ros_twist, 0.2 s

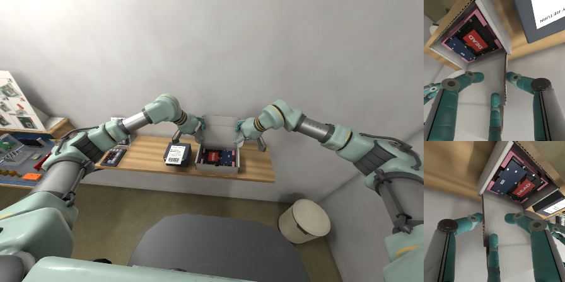R 599 -75 175, 40 38 -83, -8 92 38, 44, tips 0 -31 147, 25 15 147, -26 14 147. L 602 113 175, 38 -39 -84, 12 92 -38, 44, tips 0 31 147, 26 -15 147, -26 -13 146. Base. Head 6 46. Camera 108 8 644, 69 7 -72, 10 -100 0

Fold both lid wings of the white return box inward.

right_twist: {linear: {x: -0.003, y: 0.081, z: 0.003}, angular: {x: 0.11, y: 0.09, z: -0.19}}
right_gripper: {position: 0.043}
right_thumb: {thumb_x: 0.000, thumb_y: 0.007, thumb_z: 0.000}
right_index: {index_x: 0.000, index_y: 0.000, index_z: 0.000}
right_middle: {middle_x: 0.000, middle_y: 0.000, middle_z: 0.000}
left_twist: {linear: {x: -0.006, y: -0.083, z: 0.004}, angular: {x: -0.10, y: 0.08, z: 0.20}}
left_gripper: {position: 0.044}
left_thumb: {thumb_x: 0.000, thumb_y: 0.000, thumb_z: 0.000}
left_index: {index_x: 0.000, index_y: 0.000, index_z: 0.000}
left_middle: {middle_x: 0.000, middle_y: 0.000, middle_z: 0.000}
cmd_vel: {linear: {x: 0.000, y: 0.000}, angular: {z: 0.00}}
head: {pan: 0.00, tilt: 0.00}
